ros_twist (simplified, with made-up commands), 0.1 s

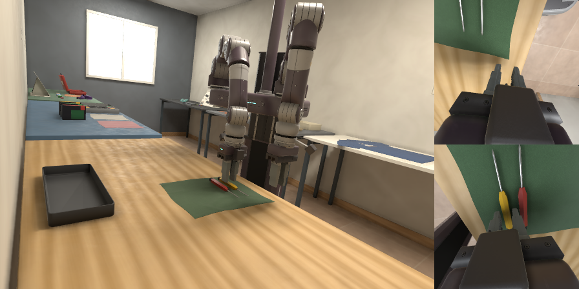R 349 157 834, 1 1 -100, 97 -23 1, 26. L 320 331 872, 0 0 -100, -97 23 0, 26. Base. Camera 1053 687 1145, -74 -64 -22, -67 74 12

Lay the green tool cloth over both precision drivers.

right_twist: {linear: {x: -0.164, y: -0.059, z: 0.083}, angular: {x: 0.00, y: 0.00, z: 0.00}}
right_gripper: {position: 0.030}
left_twist: {linear: {x: -0.032, y: -0.147, z: -0.031}, angular: {x: 0.00, y: 0.00, z: 0.00}}
left_gripper: {position: 0.029}
cmd_vel: {linear: {x: 0.000, y: 0.000}, angular: {z: 0.00}}
